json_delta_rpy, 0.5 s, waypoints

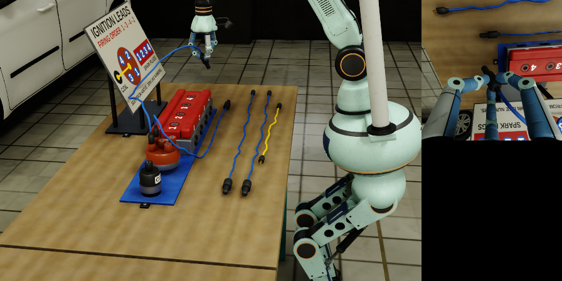R 484 -70 199, 1 2 -100, 57 82 2, 17, tips 0 -13 144, 15 8 146, -18 9 146. Base. Camera 130 1872 770, 16 -89 -42, -99 -16 -3

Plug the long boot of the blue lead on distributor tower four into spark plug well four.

{"arm": {"position": {"x": 17.4, "y": 60.6, "z": 8.1}, "rotation": {"roll": 16.0, "pitch": -10.5, "yaw": -11.3}, "grip": 0.01, "thumb": {"thumb_x": 0.0, "thumb_y": 3.5, "thumb_z": -0.9}, "index": {"index_x": -24.1, "index_y": -4.9, "index_z": -13.5}, "middle": {"middle_x": 25.1, "middle_y": -8.0, "middle_z": -15.0}}, "base": {"forward": 0.0, "left": -0.3, "turn_left": 0.0}}
